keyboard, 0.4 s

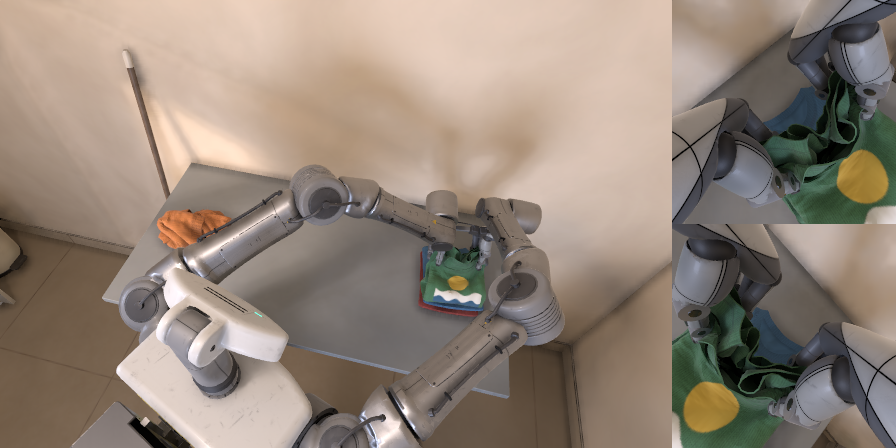R 416 991 638, -5 91 -41, -11 40 91, 2, tips 17 39 135, 25 57 137, 7 58 137, -11 52 132. L 309 989 651, -4 91 -41, -32 -40 -86, 3, tips 16 -38 135, 26 -57 137, 6 -57 136, -11 -51 131. Base. Camera 1104, 1 79 62, 100 -1 0

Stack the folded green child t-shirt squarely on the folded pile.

R> d2 f17 w18 k3 x2 L> d2 f17 w18 k3 j2 x3
